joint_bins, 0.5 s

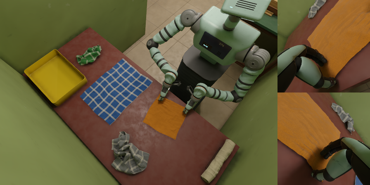R joints 43 35 -61 109 42 -89 90, 446 -66 22, 0 -1 -100, 98 22 0, 40, tips 13 13 104, 18 66 105, 3 66 106. L joints 16 21 -39 118 28 -113 94, 400 120 21, -1 0 -100, -98 -21 1, 40, tips 12 -13 105, 17 -66 105, 4 -66 105. Torso joints 266. Base. Camera 927 111 1178, -30 -27 -91, -68 73 1

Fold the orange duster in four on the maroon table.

126 128 127 125 122 136 126 126 128 128 128 128 128 128 128 128 128 127 128 125 124 122 133 130 128 128 128 128 128 128 128 128 128 128 128 128 128 128
